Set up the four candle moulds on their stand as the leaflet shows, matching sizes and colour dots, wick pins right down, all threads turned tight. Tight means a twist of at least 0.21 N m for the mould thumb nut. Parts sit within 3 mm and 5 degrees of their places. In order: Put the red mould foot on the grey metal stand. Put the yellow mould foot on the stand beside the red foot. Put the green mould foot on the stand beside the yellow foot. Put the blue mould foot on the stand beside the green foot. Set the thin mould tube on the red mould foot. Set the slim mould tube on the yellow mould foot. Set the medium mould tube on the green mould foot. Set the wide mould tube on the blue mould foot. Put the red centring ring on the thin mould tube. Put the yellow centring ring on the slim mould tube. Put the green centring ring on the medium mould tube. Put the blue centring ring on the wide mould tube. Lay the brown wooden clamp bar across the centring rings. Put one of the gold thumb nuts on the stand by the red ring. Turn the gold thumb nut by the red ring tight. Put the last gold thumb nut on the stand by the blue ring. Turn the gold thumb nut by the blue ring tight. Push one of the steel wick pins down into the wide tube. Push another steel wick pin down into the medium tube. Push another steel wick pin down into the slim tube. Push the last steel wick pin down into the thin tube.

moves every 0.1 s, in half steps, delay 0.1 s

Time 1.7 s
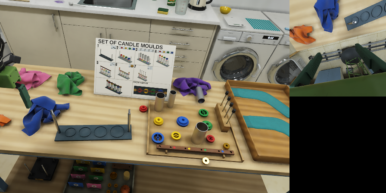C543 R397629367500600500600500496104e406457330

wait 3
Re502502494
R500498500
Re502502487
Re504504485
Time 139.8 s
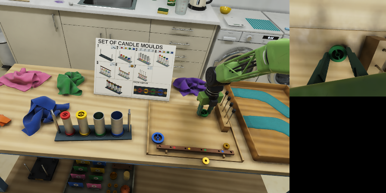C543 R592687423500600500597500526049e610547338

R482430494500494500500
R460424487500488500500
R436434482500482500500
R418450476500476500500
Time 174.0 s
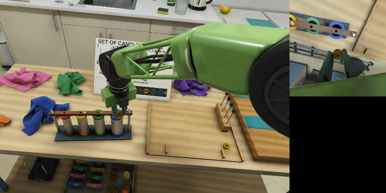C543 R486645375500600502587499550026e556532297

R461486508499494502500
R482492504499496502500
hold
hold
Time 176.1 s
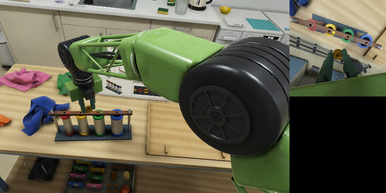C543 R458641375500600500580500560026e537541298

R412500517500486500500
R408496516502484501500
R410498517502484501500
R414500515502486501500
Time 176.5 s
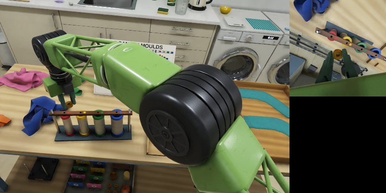C543 R438640379500600500572500569026e525556302

R418504516500486500500
R433518512500488500500
R451542508502492501500
R472542504502496501500
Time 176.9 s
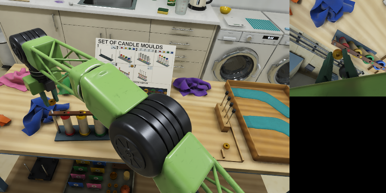C543 R422644382500600500565500576026e511578307

R490530503
R499516502
hold
hold
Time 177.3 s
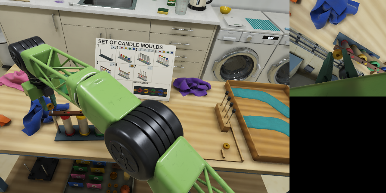C543 R420649383500600500565500576026e508583308

R503502500
R503506500
R500508500
R500510500
R500510500
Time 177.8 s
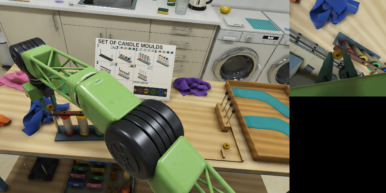C543 R420650383500600500565500576026e508583308

R500508500
R500510500
R500510500
R500510500
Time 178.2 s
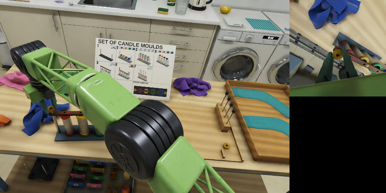C543 R420653382500600500565500576026e508583308

R500510500
R500506500
R500500500
hold
hold
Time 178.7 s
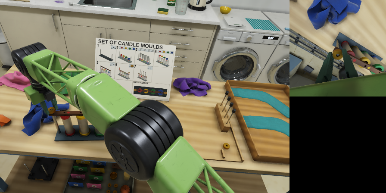C543 R420654382500600500565500576026e508584308

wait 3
R500500500500534500505
R500500500500568500500
R500500500500578500500
R500500500500578500500
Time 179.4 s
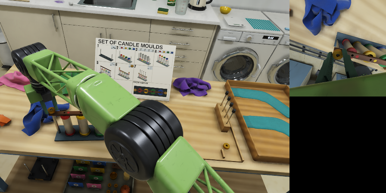C543 R420654383500600500586500551027e508584308

R500500500500578500500
R500500500500578500500
R500500500500578500500
R500500500499578502500
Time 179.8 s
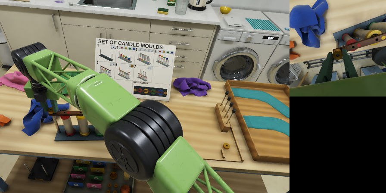C543 R420654383500600500600500492027e508584308

R500500500499578502500
R500500500500580500500
R500500500500580500500
R500500500500578500500
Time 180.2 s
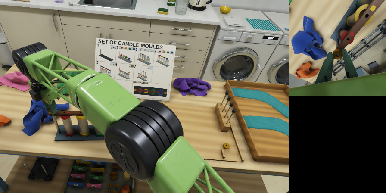C543 R420654382500600500577500436027e508584309

R499500502500578500500
R499500502500578500500
R499500502500578500500
R499500502500578500500
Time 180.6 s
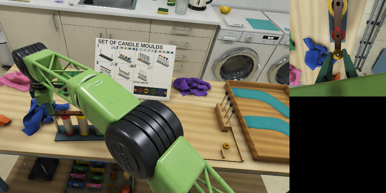C543 R420654382500600500527500404027e508584309

R499500502500580500500
R499500502500580500500
R499500502500570500500
R499500502500540500500
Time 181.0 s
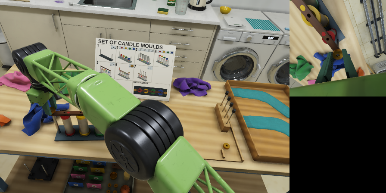C543 R420654382500600500467500406027e508583309

R499500502500514500500
hold
hold
R500500500
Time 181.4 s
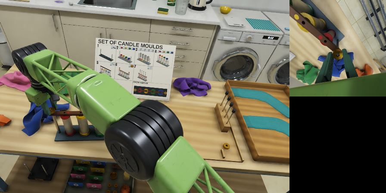C543 R420654382500600500456500410027e508584309

hold
hold
hold
R500500500500500500510
hold
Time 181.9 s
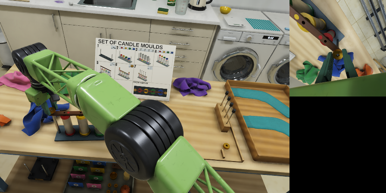C543 R420654382500600500456500410027e508583308

hold
hold
R500500500500498500500
R499500502500484500500
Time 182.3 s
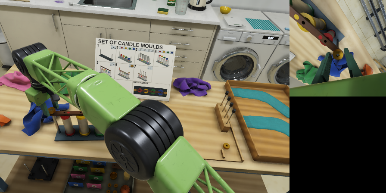C543 R420654382500600500456500410037e508583308

R498500503500468500500
R499502502500448500500
R500500500500430500500
R500498500500422500500
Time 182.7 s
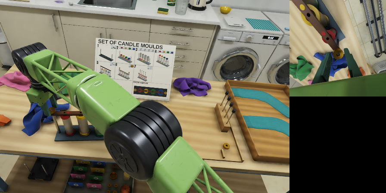C543 R420655383500600500479500402037e508584309

R500500500500422500500
R500502500500422500500
R500500500500420500500
R500500500500420500500
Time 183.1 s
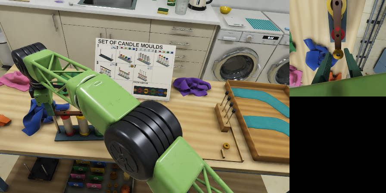C543 R420655383500600500538500408037e508584309

R500500500500422500500
R500500500500422500500
R500500500500420500500
R500500500500420500500
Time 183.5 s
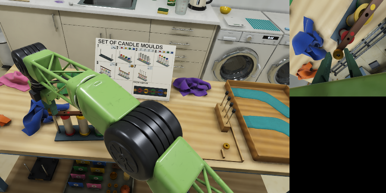C543 R420655383500600500585500447037e508584309

R500500500500422500500
R500500500500422500500
R500498500500420500500
R500500500500420500500
